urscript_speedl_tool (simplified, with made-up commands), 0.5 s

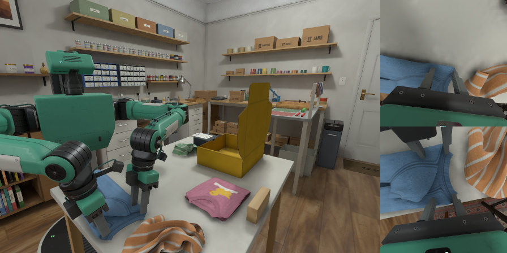R -238 373 394, 14 98 16, 74 1 -67, 40. L -161 377 481, -13 98 -15, 74 -1 -68, 43. Base. Camera 401, 0 25 97, 100 0 0

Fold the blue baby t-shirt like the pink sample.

right: speedl(in_tool([-0.003, 0.000, 0.012, 0.00, 0.00, 0.00]), a=5)
right: rq_move(161)
left: speedl(in_tool([0.004, -0.001, 0.013, 0.00, 0.00, 0.00]), a=5)
left: rq_move(163)
set_base([0.000, 0.000, 0.000])
